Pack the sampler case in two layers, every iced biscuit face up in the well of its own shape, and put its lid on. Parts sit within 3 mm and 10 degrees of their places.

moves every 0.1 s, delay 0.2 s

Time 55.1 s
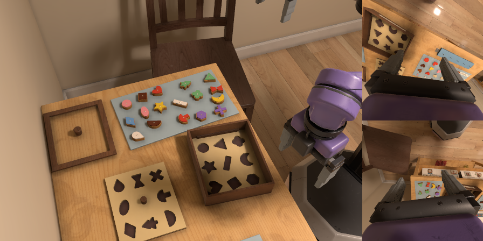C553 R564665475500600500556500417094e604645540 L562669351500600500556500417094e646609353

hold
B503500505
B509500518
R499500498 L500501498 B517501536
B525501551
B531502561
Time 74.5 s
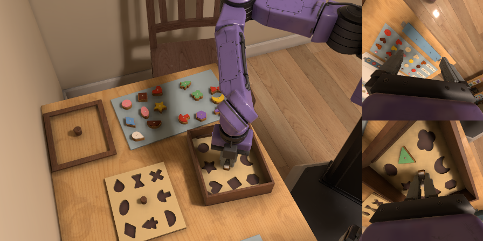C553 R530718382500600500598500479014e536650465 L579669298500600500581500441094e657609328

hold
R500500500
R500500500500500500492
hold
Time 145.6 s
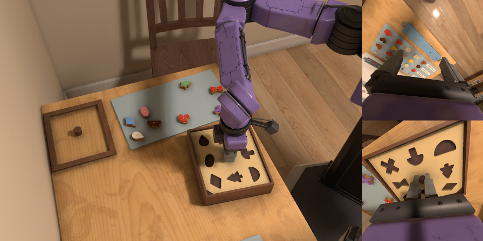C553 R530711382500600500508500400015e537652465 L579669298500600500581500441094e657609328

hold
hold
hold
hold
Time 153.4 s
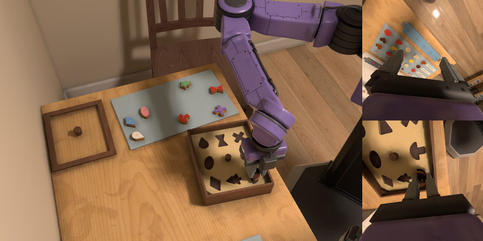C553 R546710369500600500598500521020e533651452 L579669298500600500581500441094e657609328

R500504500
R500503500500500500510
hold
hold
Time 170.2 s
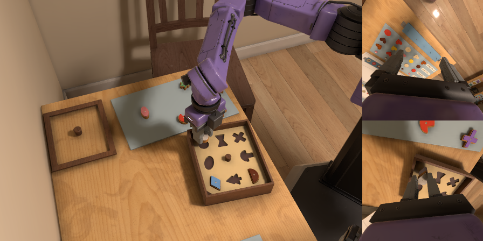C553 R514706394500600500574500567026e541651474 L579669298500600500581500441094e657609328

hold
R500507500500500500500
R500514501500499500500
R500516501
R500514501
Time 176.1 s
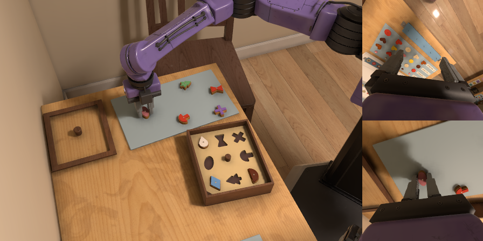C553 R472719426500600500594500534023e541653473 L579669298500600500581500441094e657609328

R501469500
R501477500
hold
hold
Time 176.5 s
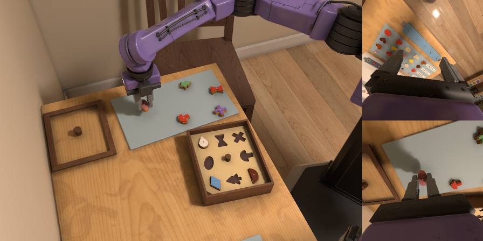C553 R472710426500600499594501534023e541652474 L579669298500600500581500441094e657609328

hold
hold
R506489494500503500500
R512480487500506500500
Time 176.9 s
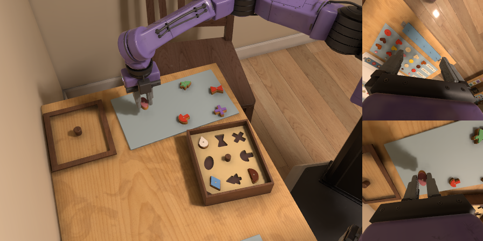C553 R472709426500600500594500534023e541652474 L579669298500600500581500441094e657609328

R521479478500508500500
R528485471500509500500
R534493465500510500500
R537497462500510499500
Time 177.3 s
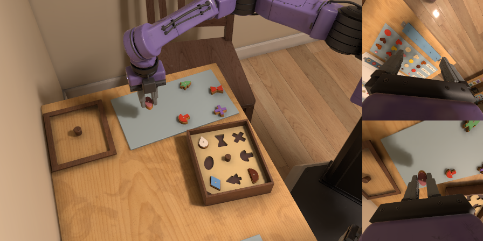C553 R478703420500600500596501526023e541652475 L579669298500600500581500441094e657609328

R539500460500510499500
R540500460500511499500
R540500459500511499500
R540500460500510499500
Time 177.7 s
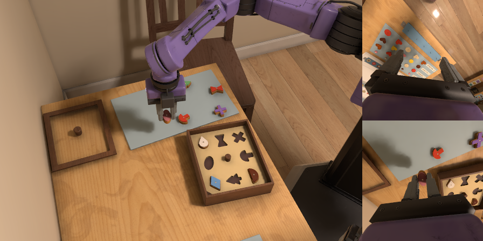C553 R491701406499600500599501514023e541651474 L579669298500600500581500441094e657609328

R539502459499510499500
R538504461499510500500
R535507464500510500500e491497482
R531509468500509500500
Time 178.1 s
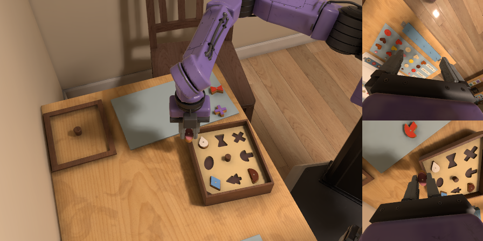C553 R506702391500600500600500500023e539649469 L579669298500600500581500441094e657609328

R523511477500507499500
R515509485499505499500
R507506493499503500500
hold
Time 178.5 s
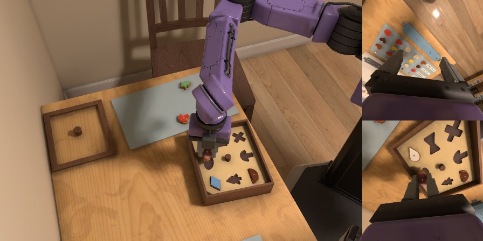C553 R517705380500600501599500489023e536648462 L579669297500600500581500441094e657609328

hold
hold
R500507500
R500514500
R500516500
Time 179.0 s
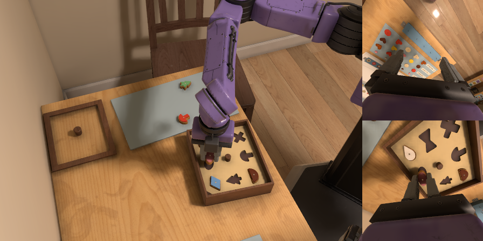C553 R518706379500600500599500487023e535648461 L579669298500600500581500441094e657609328

R500513500
R501510500
R501507500
R500505500
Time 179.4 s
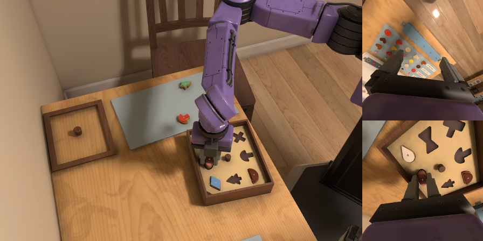C553 R518711379500600500599500487023e535649461 L579669298500600500581500441094e657609328

R500503500500500500510
hold
hold
hold
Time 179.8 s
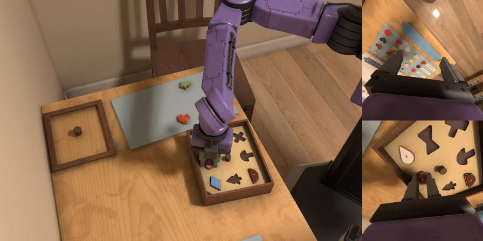C553 R518714379500600500599500487024e535649461 L579669298500600500581500441094e657609328

hold
R500499500500500500492
hold
hold
R500500500
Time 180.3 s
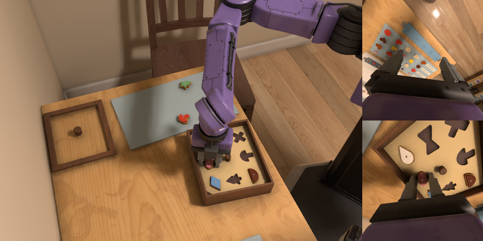C553 R518714379500600500599500487024e535649461 L579669298500600500581500441094e657609328

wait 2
R500489500
R500478501
R498474507500501500500
R494479516500503500516
R489486528500505500500
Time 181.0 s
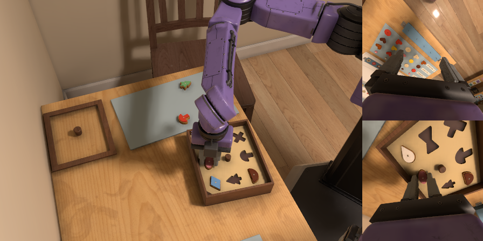C553 R518710379500600500599500487025e535648461 L579669298500600500581500441094e657609328

R485491538500506500500
R482496546500506500500
R481499550501505500500
R480505551501505500500
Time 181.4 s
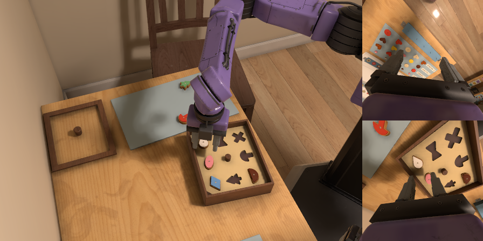C553 R514704388500600499598500482041e538649469 L579669297500600500581500441094e657609328

R480511551501506500500
R481518547501506500500
R484521541500505500500e517507520
R488521530500504500500
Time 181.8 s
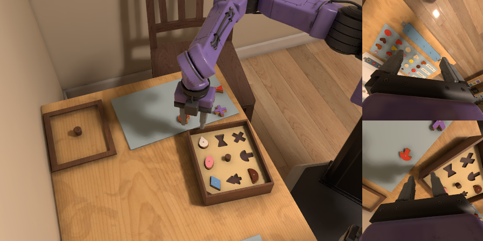C553 R507705407500600500597500475041e546655481 L579669298500600500581500441094e657609328

R492519520500503500500
R497512510
hold
hold
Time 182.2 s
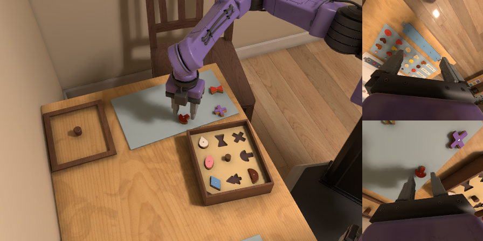C553 R502713419500600499595500469041e551657487 L579669298500600500581500441094e657609328

R500500500
hold
R500501500
R500506500
R500512500
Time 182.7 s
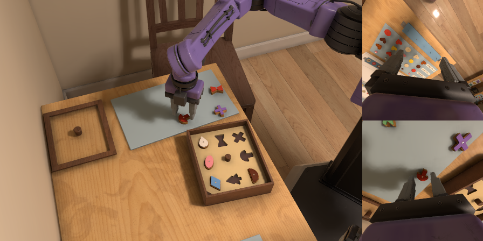C553 R501714420500600500595500469041e552657488 L579669298500600500581500441094e657609328

R500513500
R500510500
R500505500500501500500
hold
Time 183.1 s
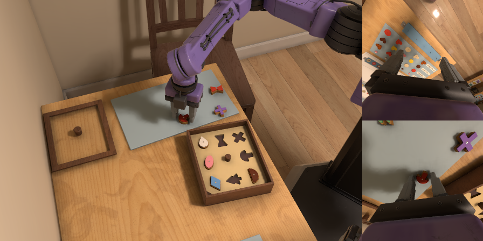C553 R501718420500600500595500469041e551657487 L579669298500600500581500441094e657609328

hold
R501500500500500500485
hold
R500500500
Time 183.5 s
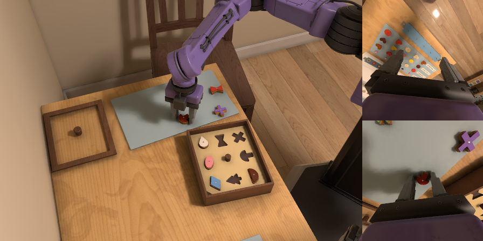C553 R501719420500600500595500468041e551657487 L579669298500600500581500441094e657609328

hold
R500499500
R500493500
R500485500
R500475500
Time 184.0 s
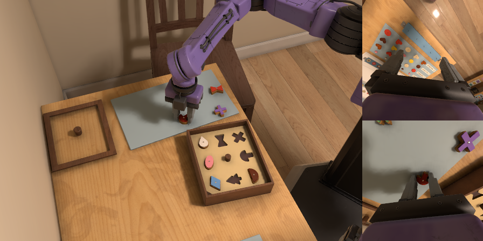C553 R501719420500600500595500468031e551657487 L579669298500600500581500441094e657609328

R500469500
R500477500
R501489500
hold
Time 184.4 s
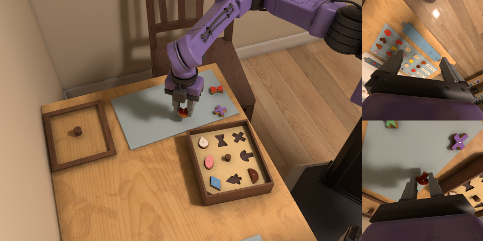C553 R501710420500600499595500468031e552657488 L579669298500600500581500441094e657609328

R500500500
hold
R501498499
R506490494500502500500
R513481488500505500500
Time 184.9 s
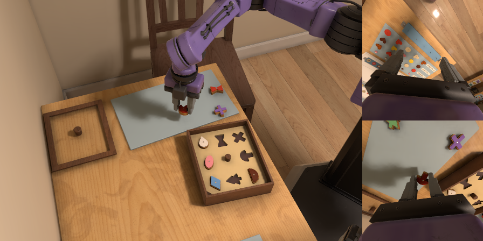C553 R501708420500600500595500468031e551657488 L579669298500600500581500441094e657609328

R523480480500508500500
R532486474500510500500
R538493469500511500500
R541497466500511499500
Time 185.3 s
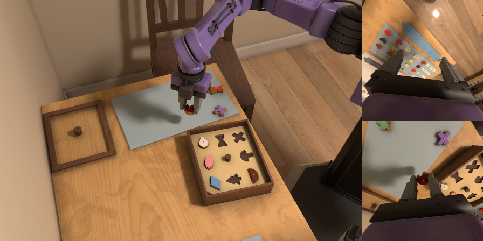C553 R507703415500600500592500462031e551656487 L579669298500600500581500441094e657609328

R542499464500510499500
R542500464500510499500
R543502464500510500500
R542504464500510500500
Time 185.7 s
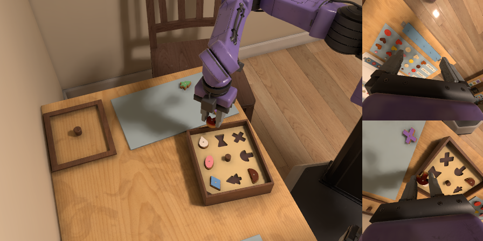C553 R522701403500600500586500449031e547654483 L579669298500600500581500441094e657609328

R539507467499510500500
R534509471499510499500
R525510479499508499500
R516509486499505499500
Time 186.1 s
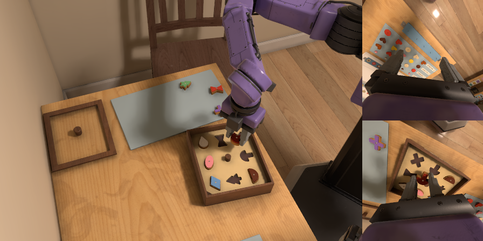C553 R537703390499600500579501438031e541651474 L579669298500600500581500441094e657609328

R507506493499503500500
R503502498
R501500500500500500500
hold
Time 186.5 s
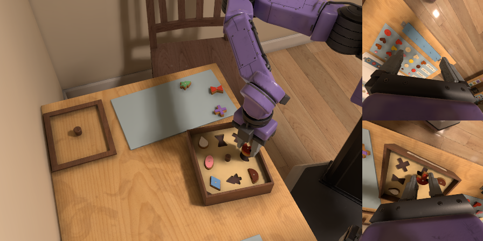C553 R543706385500600500574500433031e538650469 L579669298500600500581500441094e657609328

hold
R500507500
R499514500
R499517500
R500514500
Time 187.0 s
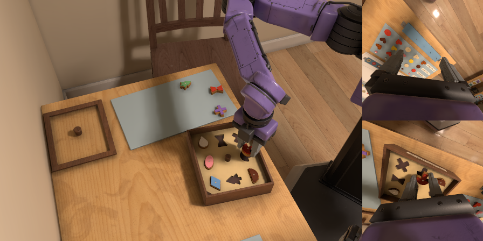C553 R543707385500600500574500433031e538650469 L579669298500600500581500441094e657609328

R500510500500499500500
R500507500
R500504500
R500502500500500500510
